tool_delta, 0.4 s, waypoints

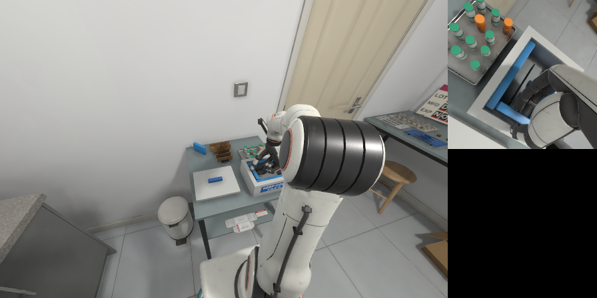R 172 599 532, -57 81 -15, 78 59 20, 25, tips 21 44 177, 34 90 179, 9 90 178, -14 59 86, -31 57 78. Base. Camera 710, 0 65 76, 100 0 0

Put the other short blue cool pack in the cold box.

R500489488488501500501t500500500i500500500m500500500r500498506l501500503 B500500500
